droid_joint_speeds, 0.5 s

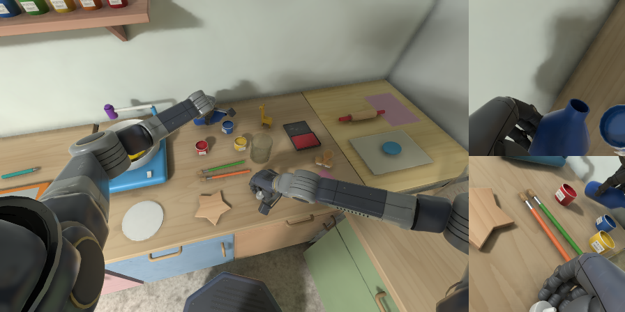R joints 33 65 -115 94 39 -36 36, 438 -5 15, 0 0 -100, 64 77 0, 27, tips 16 24 124, 21 67 125, 4 65 125, -12 66 122, -28 70 109. L joints 28 64 -83 50 26 -45 43, 724 254 69, 15 19 -97, -98 -5 -17, 48, tips 16 -16 124, 21 -80 125, 3 -79 125, -13 -74 121, -27 -72 109. Torso joints 579. Camera 107 16 670, 58 12 -80, 20 -98 0

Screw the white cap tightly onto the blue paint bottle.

[0.00, 0.00, 0.00, 0.00, 0.00, 0.00, 0.00, 0.91, 0.002, 0.022, -0.005, 0.000, -0.012, -0.003, 0.000, -0.008, -0.002, 0.000, -0.012, 0.000, 0.000, -0.017, 0.000, -0.06, 0.03, -0.10, -0.03, -0.11, -0.06, 0.09, 0.66, 0.000, 0.000, 0.000, 0.000, 0.000, 0.000, 0.000, 0.000, 0.000, 0.000, 0.000, 0.000, 0.000, 0.000, 0.000, -0.001]
